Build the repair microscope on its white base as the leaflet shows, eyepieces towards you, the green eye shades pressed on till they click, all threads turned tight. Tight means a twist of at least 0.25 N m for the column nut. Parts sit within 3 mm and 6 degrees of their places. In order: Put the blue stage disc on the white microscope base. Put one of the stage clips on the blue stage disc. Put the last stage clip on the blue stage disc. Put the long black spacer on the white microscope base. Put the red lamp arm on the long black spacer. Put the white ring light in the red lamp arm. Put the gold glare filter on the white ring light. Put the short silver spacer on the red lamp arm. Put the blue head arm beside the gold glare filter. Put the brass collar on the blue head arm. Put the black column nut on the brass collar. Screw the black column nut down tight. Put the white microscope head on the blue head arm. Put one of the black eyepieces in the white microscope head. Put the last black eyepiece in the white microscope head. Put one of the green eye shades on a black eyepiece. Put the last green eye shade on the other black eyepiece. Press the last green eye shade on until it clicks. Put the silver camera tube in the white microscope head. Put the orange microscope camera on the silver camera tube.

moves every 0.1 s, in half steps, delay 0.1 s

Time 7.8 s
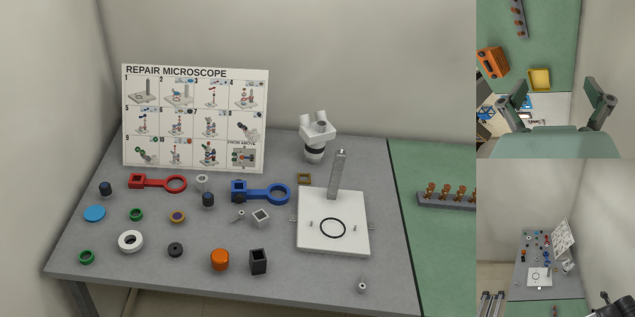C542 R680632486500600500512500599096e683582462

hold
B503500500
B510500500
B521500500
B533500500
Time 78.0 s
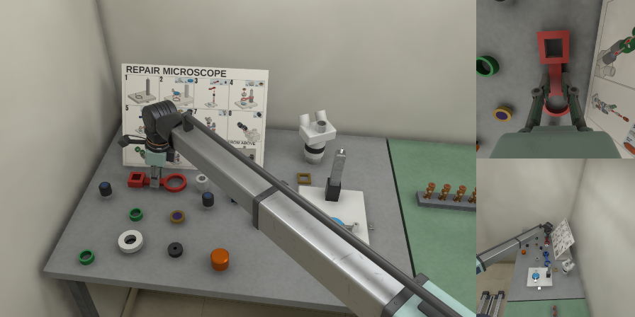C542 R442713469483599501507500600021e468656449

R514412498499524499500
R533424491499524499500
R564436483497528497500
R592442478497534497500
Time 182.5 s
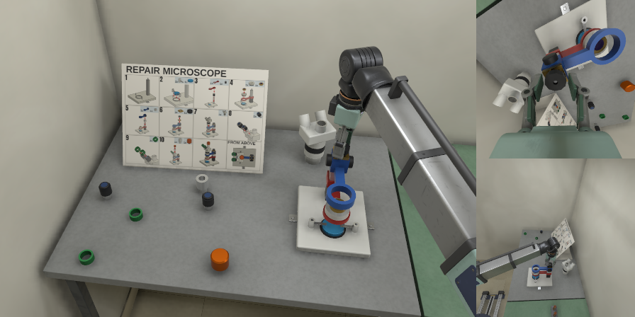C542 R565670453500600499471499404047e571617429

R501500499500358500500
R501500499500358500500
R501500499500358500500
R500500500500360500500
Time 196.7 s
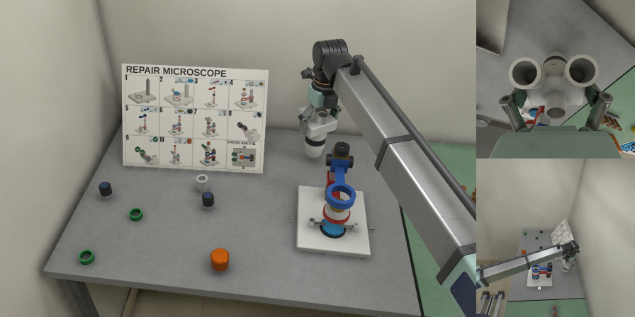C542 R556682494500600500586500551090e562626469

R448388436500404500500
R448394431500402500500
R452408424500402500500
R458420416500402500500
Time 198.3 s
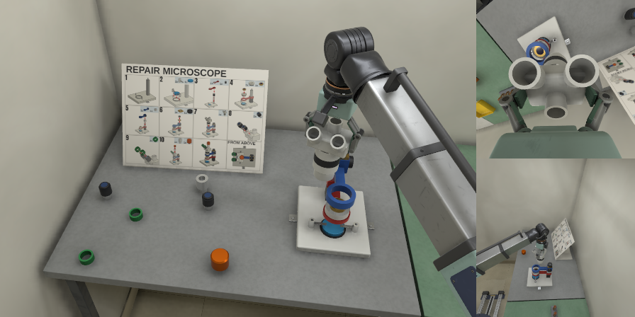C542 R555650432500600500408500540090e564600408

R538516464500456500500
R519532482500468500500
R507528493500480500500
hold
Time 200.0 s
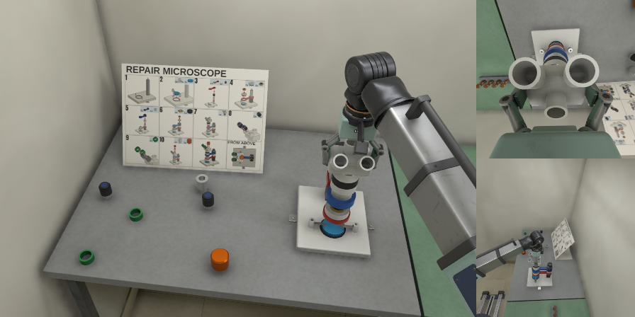C542 R562659426501600499401501513090e569608403

R501510499
R501510499
R501508499
R500508500
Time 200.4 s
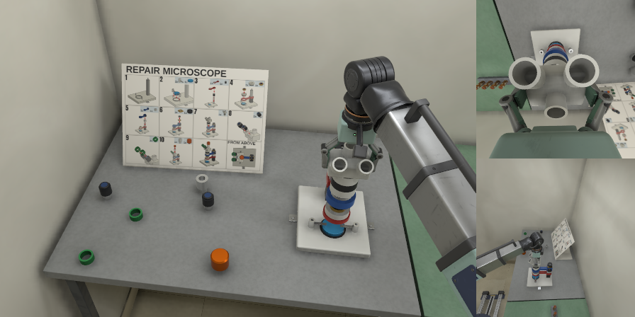C542 R562661426501600499401501513090e569610403

R499508499
R500510500
R500510500
R500510500
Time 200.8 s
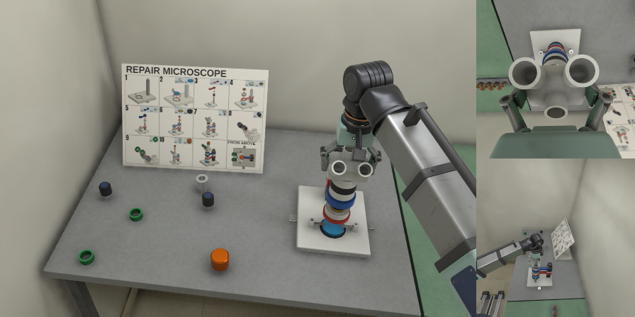C542 R562663426501600499401501513090e569612403

R500506500
hold
hold
R500496500500500500500
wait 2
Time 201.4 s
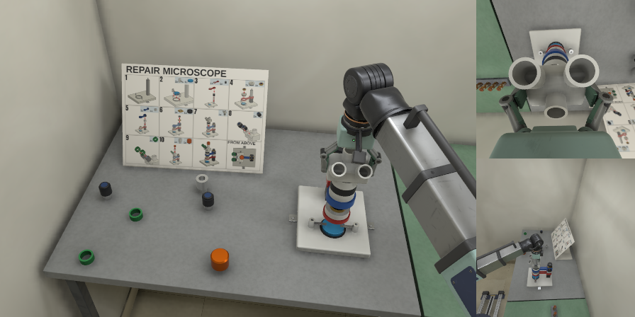C542 R562664426500600500401500513090e569613403

hold
hold
hold
hold
hold
R500496500500500500510
R500500500
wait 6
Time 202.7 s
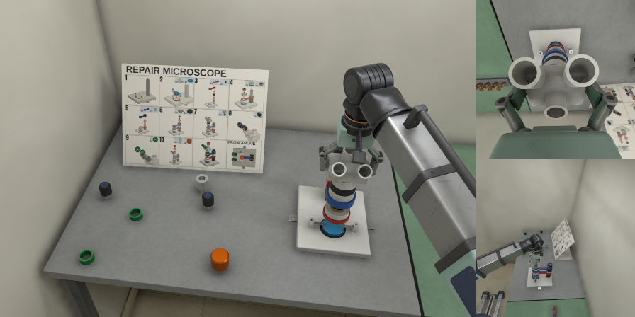C542 R562664426500600500401500513096e569613403

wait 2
R500476500
R500452500
R500422500499502501500
R497412500499504501500
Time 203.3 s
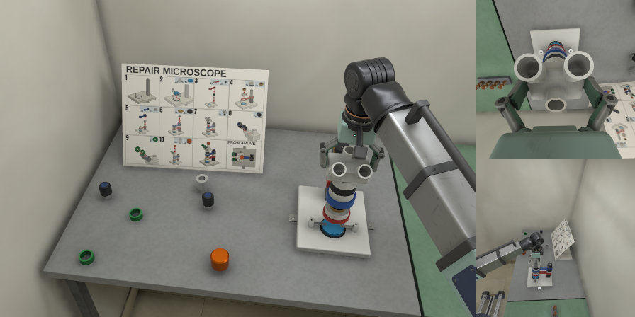C542 R562660426500600500401500513096e569611403

R489420503500510500500
R474438505500516500500
R442464511501528499500
R412482518501538501500
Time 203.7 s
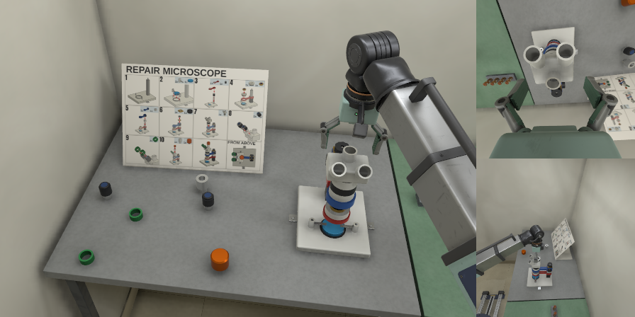C542 R559647426500600500402500519096e568599404

R382496524504546502500
R365502526503552503500
R358506528504558504500
R355510528504562504500
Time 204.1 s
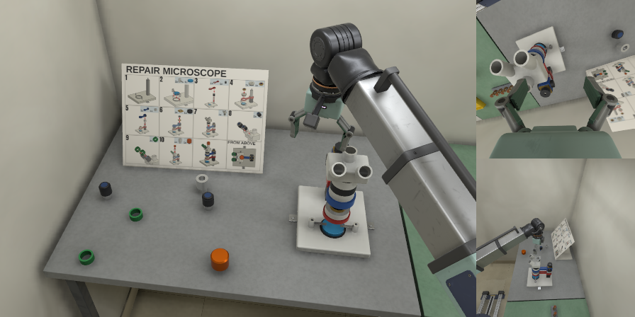C542 R541646430500600502410499544096e553597407

R358514528504564504500
R356516529504566504500
R358518528503568506500
R358522528504568507500
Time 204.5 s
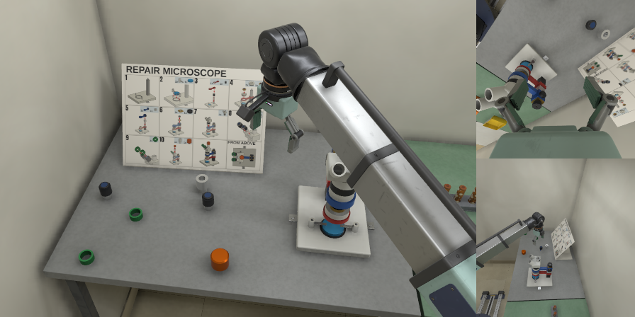C542 R517648435499600504432496573096e532598411

R359528526504570507500
R361534528504570507500
R361538528504572507500
R364544528503572509500
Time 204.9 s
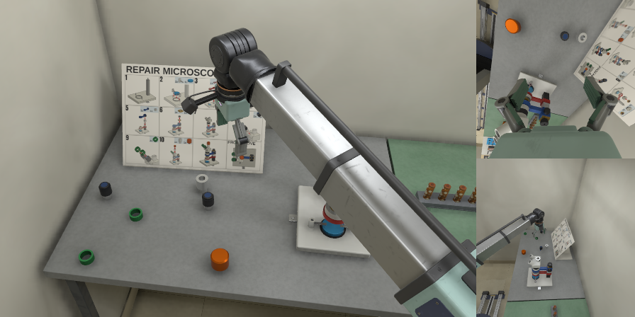C542 R494653439498600507465492594096e512602415

R364548525504572510500
R366550525503572511500
R368556526503570511500
R368558526503570511500
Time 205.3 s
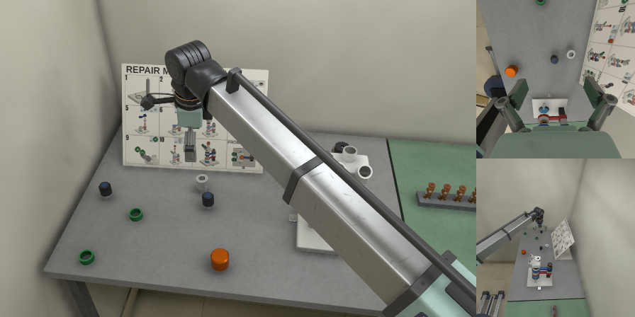C542 R471661444496599510506490599096e492608419

R371564527503570511500
R372566525503568511500
R375570525503568511500
R374572524500566511500
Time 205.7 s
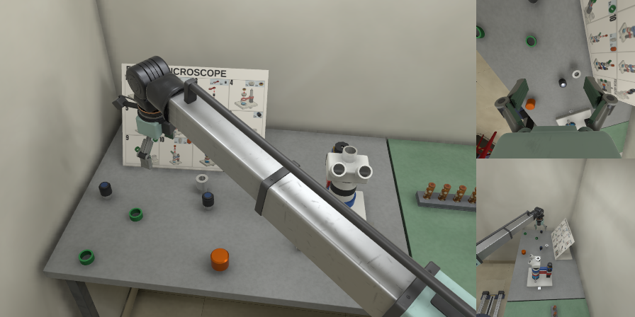C542 R450671448495599513544490589096e472617422

R376572524501564513500
R376574524501562513500
R379574524501558513500
R383574523500556511500
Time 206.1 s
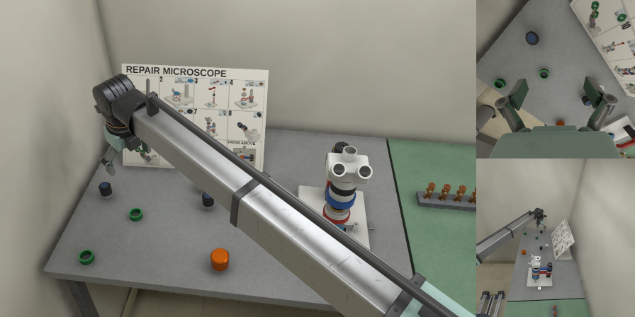C542 R430683452494599516574494567096e453628425

R395570520501548510500
R416566516500540508500
R445560511501530507500
R472554505500522506500
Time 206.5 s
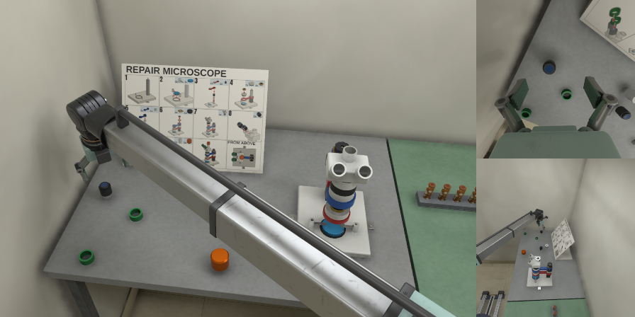C542 R413695455493598518589498545096e437638429

R490538501
hold
hold
hold
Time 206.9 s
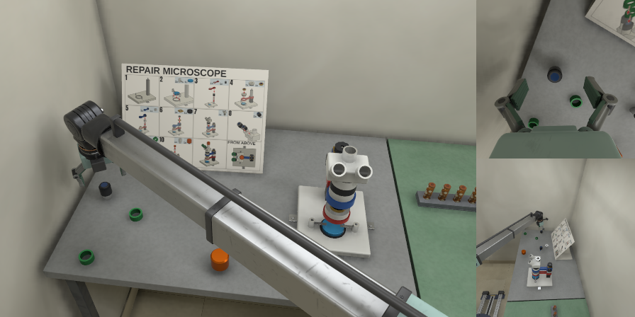C542 R411701456493598518592500538096e434645429

hold
R500522497500500500460
R499544496500500500460
R499558496500500500460
R499554499500500500463
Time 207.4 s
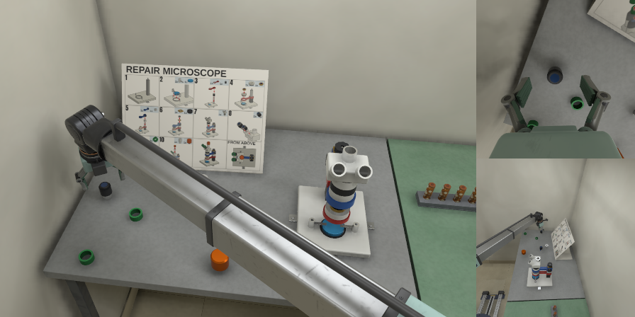C542 R410706455493598518592500538062e433650428

R500534500
hold
hold
hold
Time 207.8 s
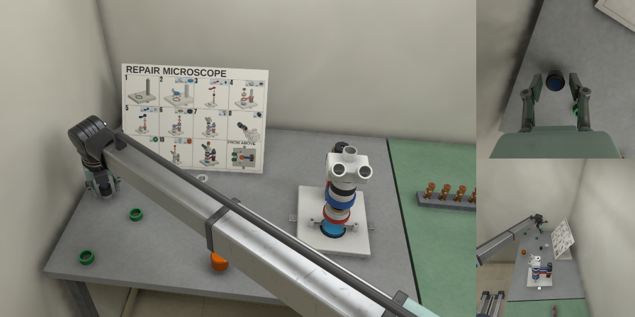C542 R410710455493598518592500538050e433654428

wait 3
R500500500500500500460
R500500500500500500460
R500500500500500500460
R500500500500500500460
R500500500500500500490
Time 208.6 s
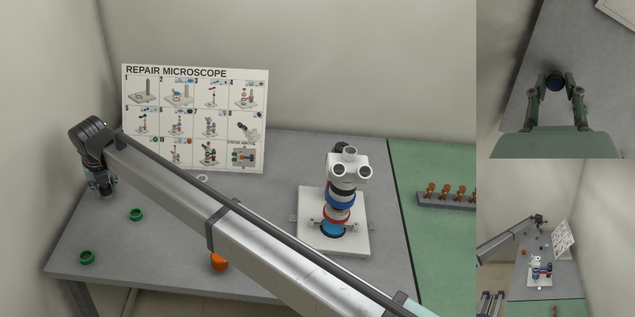C542 R410710455493598518592500538031e433654428

R500500500500500500490
R500500500500500500490
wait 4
R500476500
R501452499500504500500
R514434492503508500500
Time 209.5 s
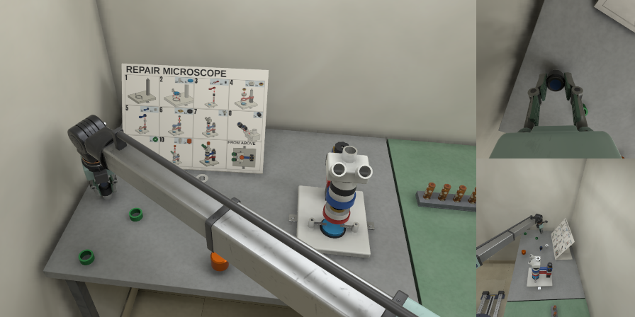C542 R410709455493598518592500538030e433653428

R532432481503514500500
R559432466506520500500
R583432451508526500500
R602430442510530502500
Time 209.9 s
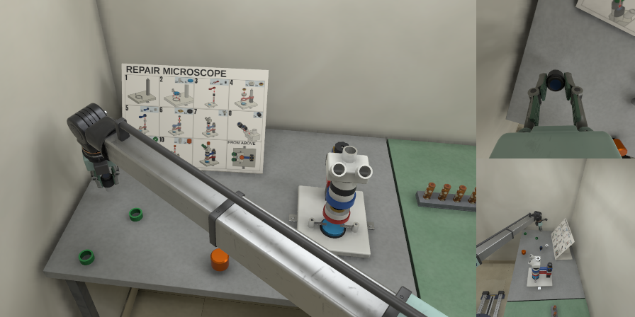C542 R416698452494598521595499530030e437644425

R609430435511534500500
R612432435511536500500
R612434435513536502500
R612434435513536502500
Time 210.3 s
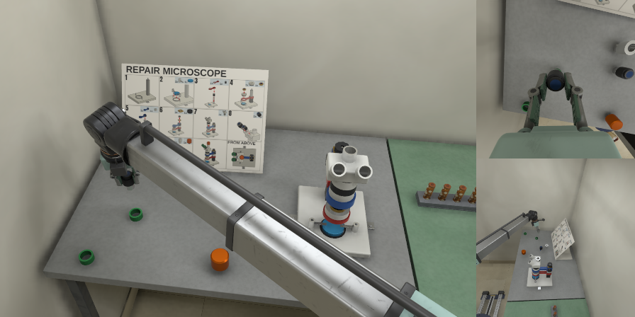C542 R434687441498596528599499512030e452635411

R613436436514538503500
R615436438514538503500
R618438438515540505500
R619440439515540505500
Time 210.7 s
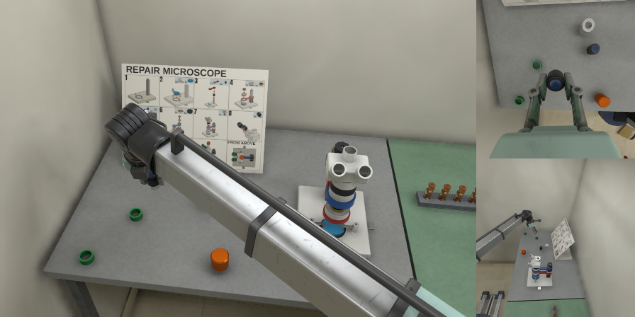C542 R453676431503594535600501490030e468626397

R622440442517540506500
R622442445518538508500
R626444449518538508500
R627448451520538509500
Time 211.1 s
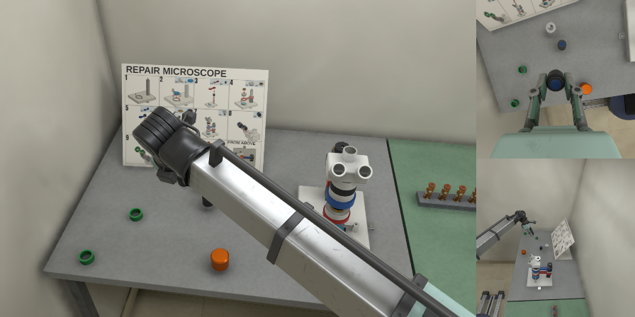C542 R472666421508590543595507469030e485620383

R628448455520538509500
R631450458521538510500
R632452462521538510500
R634456464521538510500
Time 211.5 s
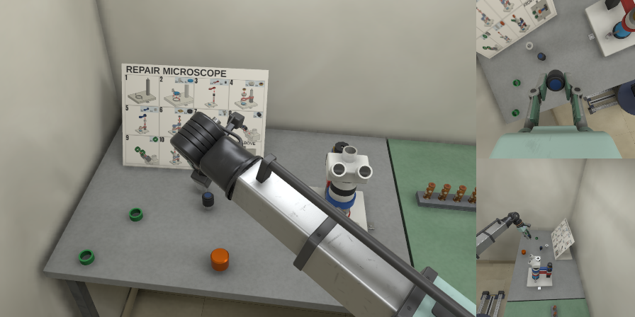C542 R494657414513585551585517451030e502615370

R637458467520536512500
R638460471521534513500
R641462474521532513500
R639464475521532513500
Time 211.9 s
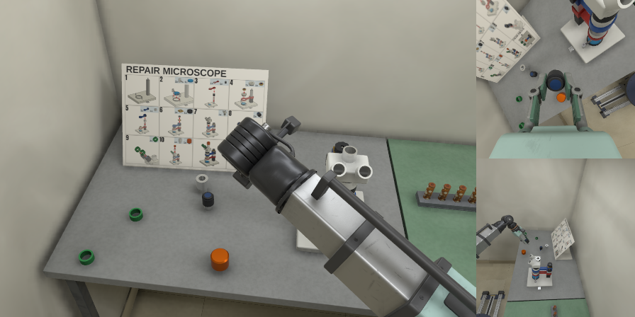C542 R516651409517580557572529437030e521612361

R639466478521532513500
R641468479521530513500
R639468481520528512500
R635470482520526512500
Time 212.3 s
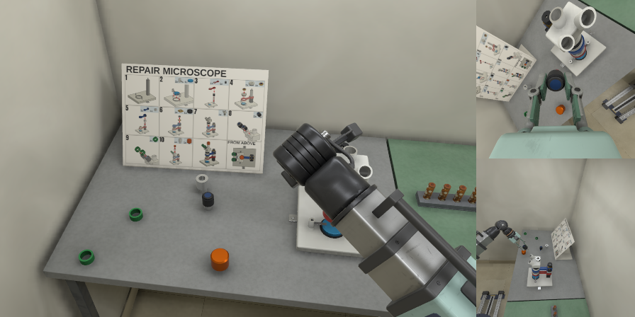C542 R539645405522575563557542430030e540611353

R626474485517522512500
R608484491514518509500
R586494498513514507500
R555510511510512504500
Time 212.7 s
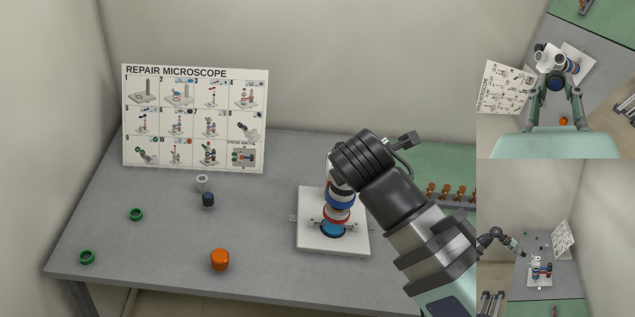C542 R561641403525570567545553428030e560610346

R531522521507508504500
R511522520
R503514511501502501500
hold
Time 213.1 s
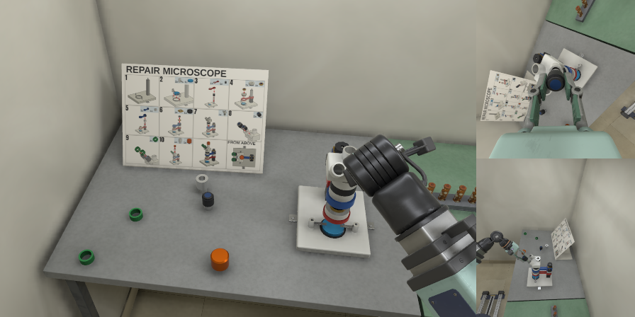C542 R565644405526568568541556428030e563613347

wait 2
R501502501
R501504504500498500500
R503508509
R503510509
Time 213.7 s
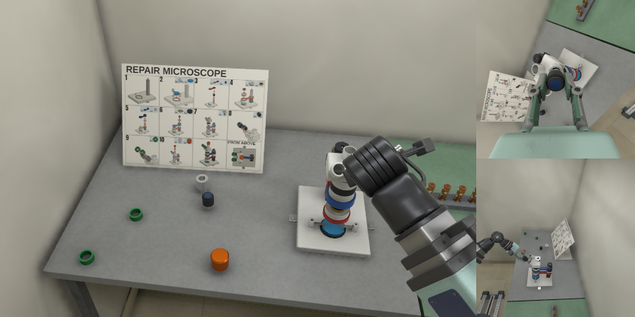C542 R565644406526568568541556428030e563614347

R501510510
R501510510
R501510510
R501510510
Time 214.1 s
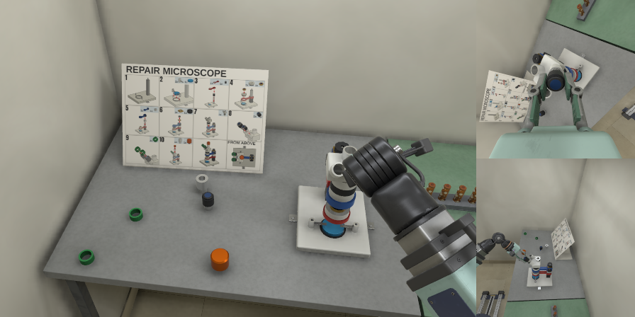C542 R565646407526568568541556428030e564615349

R500510508
R500510508
R500510508
R501512510
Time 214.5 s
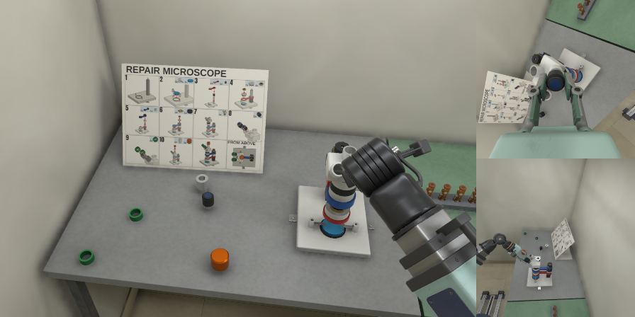C542 R566648409526568568541556428030e564617350

R501512510
R501512510
R501508507
hold
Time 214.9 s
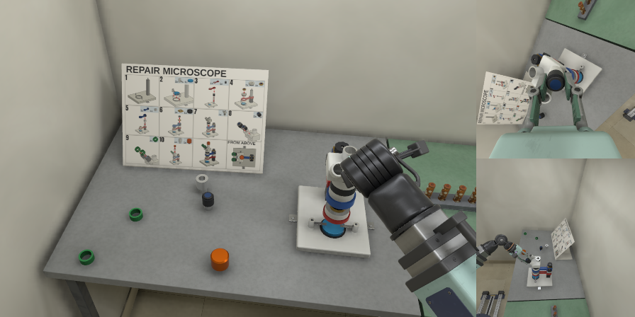C542 R566650411526568568541556428030e564618351

R500500500
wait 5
R500500500500500500510
hold
hold
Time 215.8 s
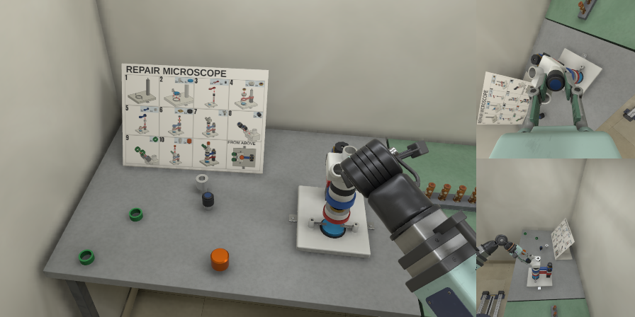C542 R566650411526568568541556428031e564618352

hold
hold
hold
R492482483499500499509
R487466466
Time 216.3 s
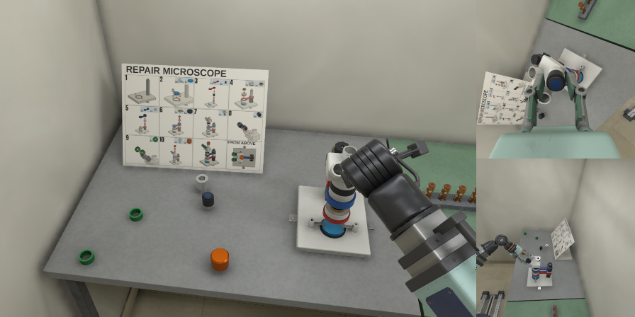C542 R566650411526568568541556428040e564618352

R478454454497498500500
R474460456494498500500
R454480472490496498500
R430502490486494497500
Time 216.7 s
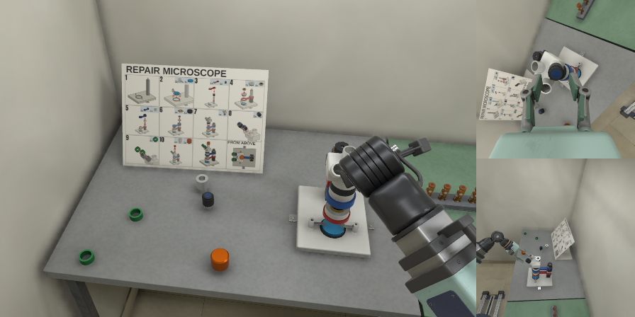C542 R563644405525569567542555428049e562613347

R401524506480490497500
R381540517476488498500
R371550524472484499500
R369554528469484499500
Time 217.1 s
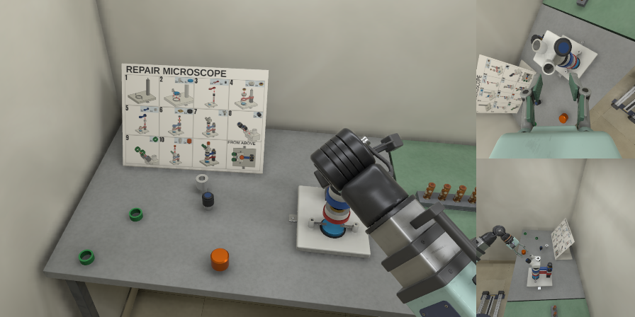C542 R549646404524575562546547425049e550612351

R370558532467482501500
R375560537465482501500
R379566547465480503500
R384568552465480503500
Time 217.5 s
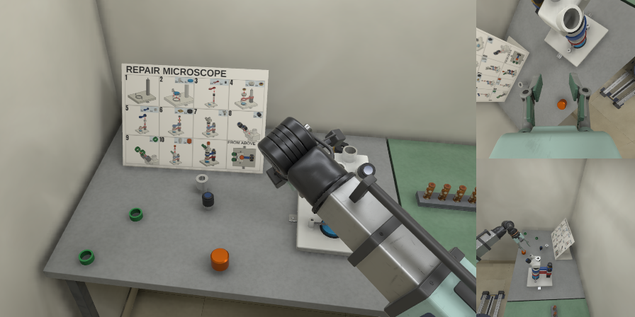C542 R528655409519585549554533422049e533614363

R391572562465480503500
R396572568466478505500
R402576574466478505500
R409576578467478506500
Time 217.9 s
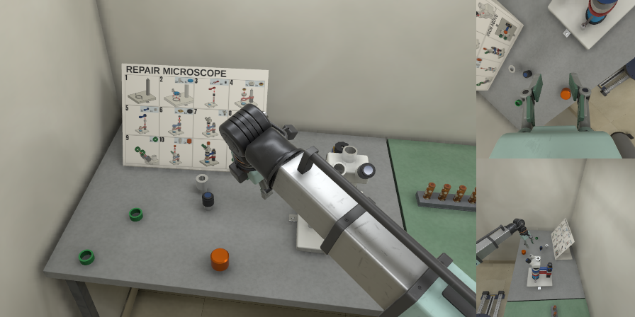C542 R509667419513593533562518424049e518619381

R415578581469480508500
R419580586470480509500
R422580586473480509500
R423582582474480508500
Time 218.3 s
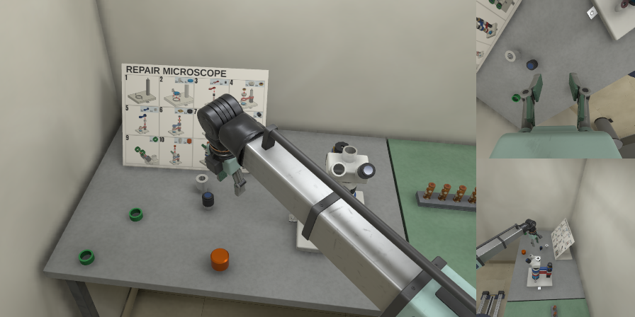C542 R495680432507598517571507430049e507627403

R433578572479484507500
R446572560483486505500
R465564539489490505500
R481556518493492504500
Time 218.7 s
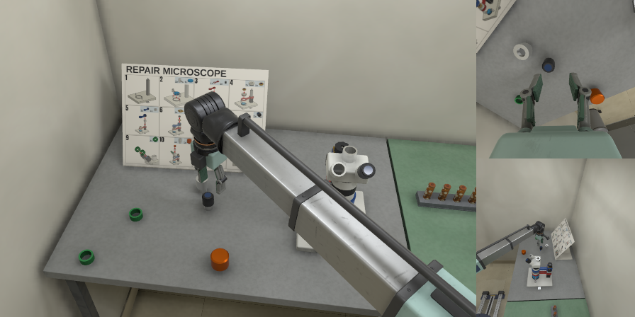C542 R483693444502600504577501436049e497637422

R493538504
hold
R500504500499500501500
hold
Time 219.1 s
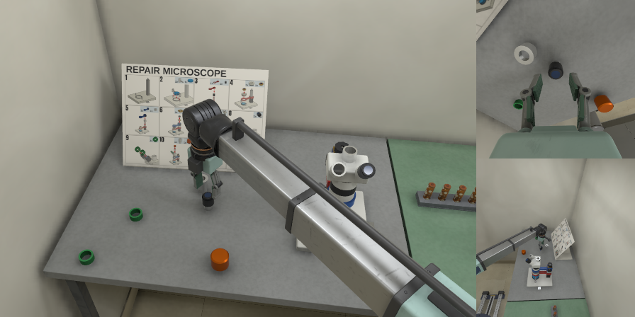C542 R481700447500600500579500439049e496644426

hold
hold
R500522500
R500544500
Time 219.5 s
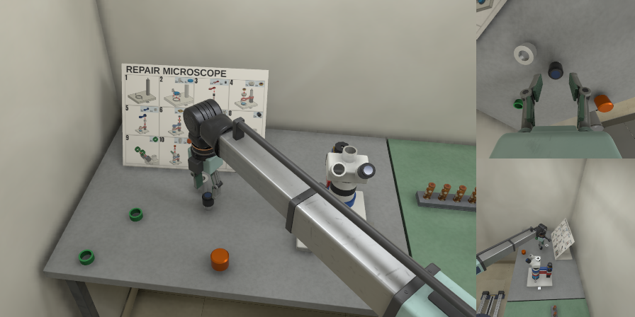C542 R481700447500600500579500439049e496644427

R500560500
R500556500
R500536500
R500518500
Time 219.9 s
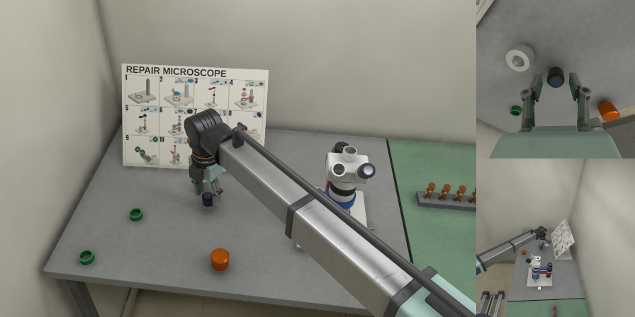C542 R481708447500600500579500439049e496651427

hold
hold
hold
R500500500500500500460
R500500500500500500460
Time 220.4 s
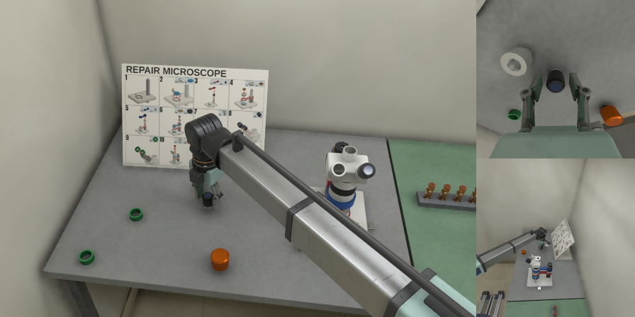C542 R481710447500600500579500439049e496653427

R500500500500500500460
R500500500500500500460
R500500500500500500469
hold
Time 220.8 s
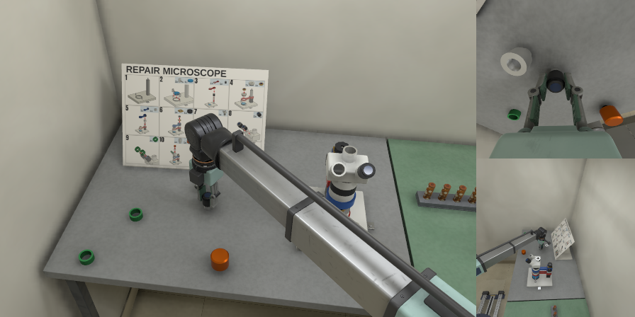C542 R481710447500600500579500439030e496653427

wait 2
R500476500
R501454499503500500500
R507436490504500499500
R518430478509500497500
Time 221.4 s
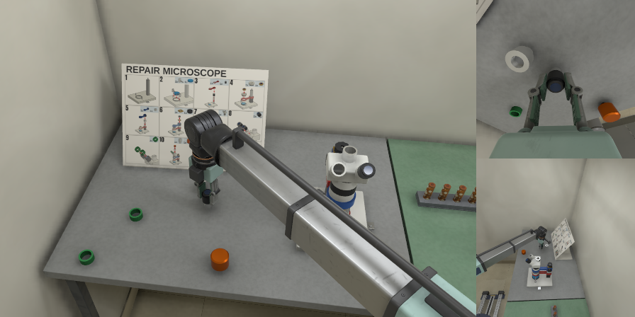C542 R481706447500600500579500439030e496650427

R535430456513500499500
R551428435517500498500
R563426418520500498500
R569428410523500498500
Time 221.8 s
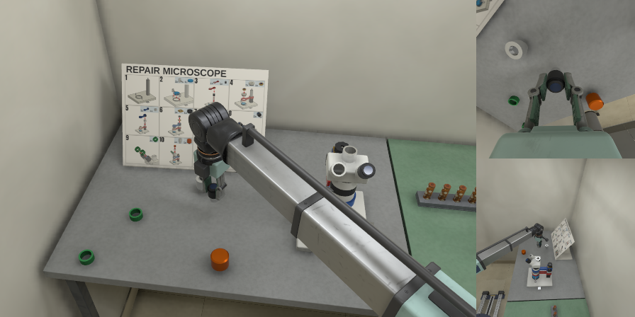C542 R487695439501600508579504439030e500640418

R572428410524500496500
R576428411526500495500
R578426417526500495500
R582426424527498496500
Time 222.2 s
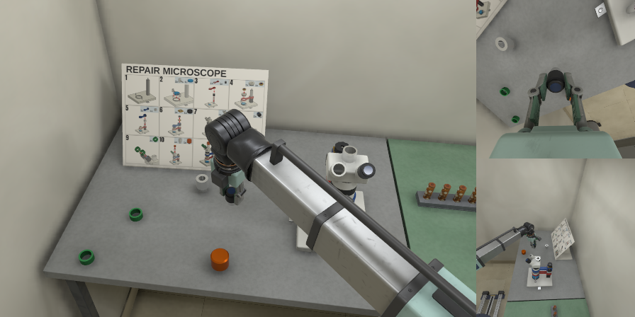C542 R498683425503598522580511440030e511631396

R588422433527498496500
R592420440527500496500
R596418447527500496500
R599418456527500496500
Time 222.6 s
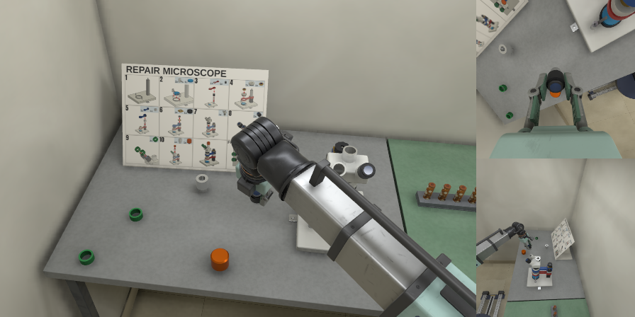C542 R515668412504592538580519443030e528620372

R604418464527500496500
R605416471527500496500
R607416476526500495500
R604418478524500496500
